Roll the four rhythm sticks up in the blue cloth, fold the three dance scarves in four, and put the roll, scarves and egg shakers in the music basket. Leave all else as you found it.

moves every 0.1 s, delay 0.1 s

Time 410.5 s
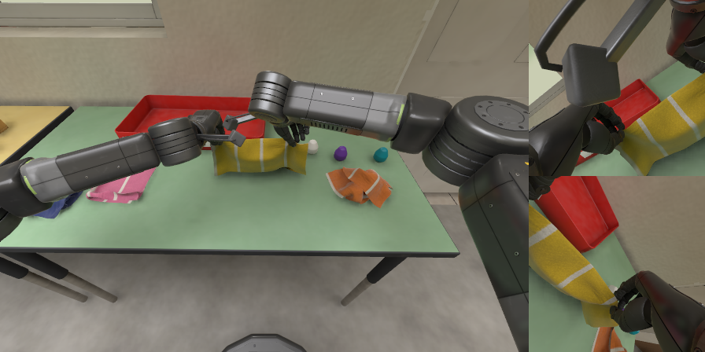C547 R521596366541591501500499600000t516544622i521558625m504557624r487554622l472556609e573549308 L470595367506591542499542409000t516456623i522445626m504446624r487451621l472448609e395567291 E500540

R500516482 L500515481e495505494
R500516481 L500516481e496505495
R500516481 L501515482
R500515481 L501516482
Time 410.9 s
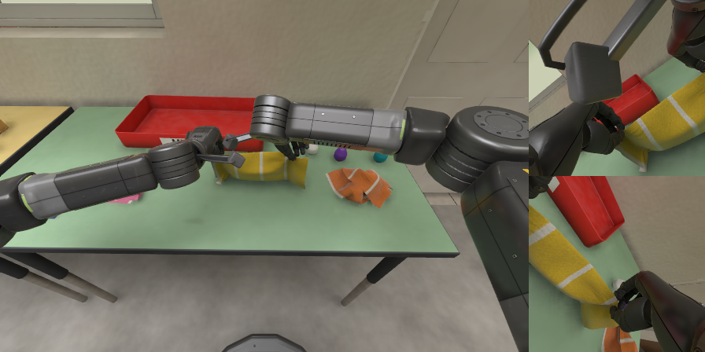C547 R520603359541591501500499600000t516544622i521558625m504557624r487554622l472556609e575552308 L470601360506591542499542409000t516456623i522445626m504446624r487451621l472448609e393570288 E500540

R500515481 L500515481
R500515481 L499515481
R500516481 L500516481
R501515482 L501516481
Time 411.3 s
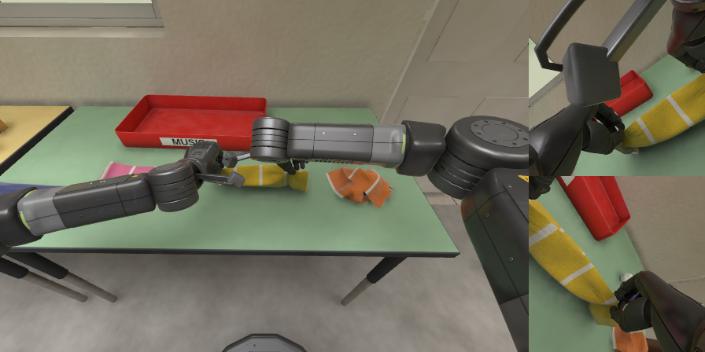C547 R520609352541591501500499600000t516544622i521558625m504557624r487554622l472556609e577556307 L470607353506591542498542409000t516456623i522445626m504446624r487451621l472448609e391574286 E500540

R500516481e502506499 L501516481
R500515481e502505499 L500515481
R500515481e500507500 L500514481
R500515481e501509500 L500515481e497507495
